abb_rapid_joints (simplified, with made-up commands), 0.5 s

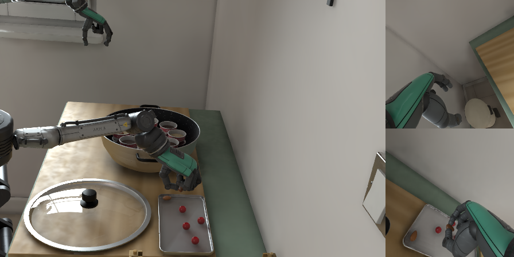R joints 49 78 -46 98 53 -57 46, 552 -464 78, 5 -2 -100, 94 -35 5, 2, tips 18 34 106, 19 57 108, 7 44 65, -10 41 58, -21 41 53. L joints 81 88 -60 107 81 -68 21, 504 415 215, 0 0 -100, -100 1 0, 62, tips 15 -8 125, 24 -86 126, 7 -85 125, -10 -41 66, -21 -39 59. Torso joints 237. Base. Camera 147 -1441 744, 36 83 -42, 93 -35 9
T_ROB_R: MoveAbsJ [49.3,78.2,-46.3,97.9,53.2,-56.6,45.7], v10, fine, tool0;
T_ROB_R: g_MoveTo 1.7;
T_ROB_R: Set_thumb [18.1,33.7,106.2];
T_ROB_R: Set_index [18.7,56.9,108.1];
T_ROB_R: Set_middle [6.8,43.9,64.6];
T_ROB_R: Set_ring [-9.9,41.0,58.4];
T_ROB_R: Set_little [-21.3,40.8,52.6];
T_ROB_L: MoveAbsJ [80.7,87.5,-60.3,107.2,80.6,-67.6,20.5], v10, fine, tool0;
T_ROB_L: g_MoveTo 61.9;
T_ROB_L: Set_thumb [15.3,-8.4,124.7];
T_ROB_L: Set_index [23.9,-85.7,125.7];
T_ROB_L: Set_middle [6.7,-84.9,125.5];
T_ROB_L: Set_ring [-10.2,-40.7,65.6];
T_ROB_L: Set_little [-21.3,-39.3,59.2];
Set_torso [236.9];
Set_base [0.0,0.0,0.0];

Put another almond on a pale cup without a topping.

T_ROB_R: MoveAbsJ [59.4,64.7,-46.2,102.7,45.4,-73.9,50.4], v300, fine, tool0;
T_ROB_R: g_MoveTo 0.0;
T_ROB_R: Set_thumb [18.4,36.2,104.9];
T_ROB_R: Set_index [19.5,53.0,106.6];
T_ROB_R: Set_middle [6.8,44.7,64.1];
T_ROB_R: Set_ring [-10.0,41.0,58.4];
T_ROB_R: Set_little [-20.9,40.9,52.4];
T_ROB_L: MoveAbsJ [80.8,87.5,-60.2,107.2,80.7,-67.7,20.5], v10, fine, tool0;
T_ROB_L: g_MoveTo 61.8;
T_ROB_L: Set_thumb [15.2,-8.7,124.7];
T_ROB_L: Set_index [23.8,-85.8,125.7];
T_ROB_L: Set_middle [6.6,-84.3,125.5];
T_ROB_L: Set_ring [-10.3,-40.8,64.9];
T_ROB_L: Set_little [-21.7,-39.2,59.3];
Set_base [0.1,0.1,0.0];
